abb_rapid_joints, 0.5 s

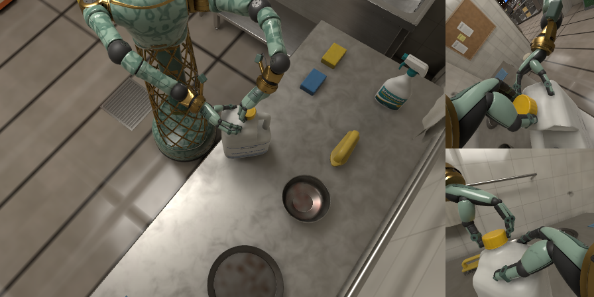R joints 103 -19 48 59 -17 16 36, 474 233 1124, -1 89 -45, 99 9 15, 70, tips 24 -1 105, 19 79 106, 9 85 104. L joints 122 48 54 55 -36 -71 -58, 475 275 1163, 1 0 -100, -58 81 0, 38, tips 19 -14 104, 11 -66 105, 1 -64 105. Torso joints 801. Camera 994 134 2188, -37 4 -93, 13 99 -1
T_ROB_R: MoveAbsJ [102.8,-18.7,47.8,58.7,-16.7,16.2,35.7], vmax, fine, tool0;
T_ROB_R: g_MoveTo 70.2;
T_ROB_R: Set_thumb [23.7,-0.6,105.3];
T_ROB_R: Set_index [18.8,79.2,106.4];
T_ROB_R: Set_middle [9.4,85.3,104.5];
T_ROB_L: MoveAbsJ [122.3,47.9,53.7,54.8,-36.0,-71.5,-57.9], vmax, fine, tool0;
T_ROB_L: g_MoveTo 37.8;
T_ROB_L: Set_thumb [18.9,-14.3,104.2];
T_ROB_L: Set_index [11.4,-65.7,104.8];
T_ROB_L: Set_middle [1.1,-63.5,105.1];
Set_torso [800.5];

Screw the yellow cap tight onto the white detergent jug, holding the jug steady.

T_ROB_R: MoveAbsJ [101.1,-19.4,47.7,56.6,-17.4,13.8,35.8], vmax, fine, tool0;
T_ROB_R: g_MoveTo 56.4;
T_ROB_R: Set_thumb [12.9,4.2,106.1];
T_ROB_R: Set_index [17.4,77.4,106.6];
T_ROB_R: Set_middle [3.4,78.1,105.7];
T_ROB_L: MoveAbsJ [114.7,40.3,58.2,36.0,-30.9,-86.0,-77.4], vmax, fine, tool0;
T_ROB_L: g_MoveTo 20.7;
T_ROB_L: Set_thumb [7.6,-57.2,84.3];
T_ROB_L: Set_index [17.6,-39.6,97.7];
T_ROB_L: Set_middle [5.1,-47.1,99.2];
Set_torso [799.7];
